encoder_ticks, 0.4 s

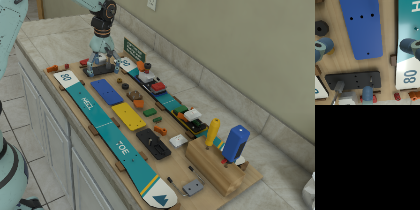R joints -19 19 99 -3 55 -120, 452 155 112, -1 0 -100, -77 63 0, 101, tips 0 -60 147, 50 29 147, -50 29 147. Torso joints 279. Base. Camera -33 -741 750, 53 58 -62, 80 -59 13
1834,2259,3176,2015,2678,679,101,0,-60,147,50,29,147,-50,29,147,279,0,0,2048

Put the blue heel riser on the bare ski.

1838,2313,3213,2016,2586,578,95,0,-56,147,49,28,147,-48,28,146,279,0,0,2048
